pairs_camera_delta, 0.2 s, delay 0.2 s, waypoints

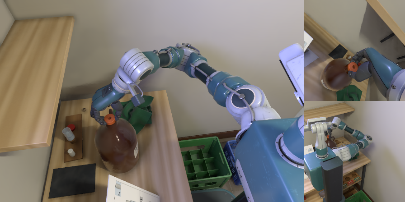R -141 59 673, -1 64 77, -97 18 -17, 26, tips 16 24 124, 25 64 125, 6 66 124, -10 43 56, -22 42 51. Base. Camera 1620, -1 -63 -78

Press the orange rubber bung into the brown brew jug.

position x=-1 y=-3 z=-3 rotation rx=+1.1 ry=+0.9 rz=-1.0 grip=-15 thumb thumb_x=+2 thumb_y=+31 thumb_z=-11 index index_x=-3 index_y=-15 index_z=-5 middle middle_x=-1 middle_y=-14 middle_z=-5 ring ring_x=+0 ring_y=-1 ring_z=+0 little little_x=+1 little_y=-1 little_z=+1 | base forward=+0 left=+0 turn_left=+0.0
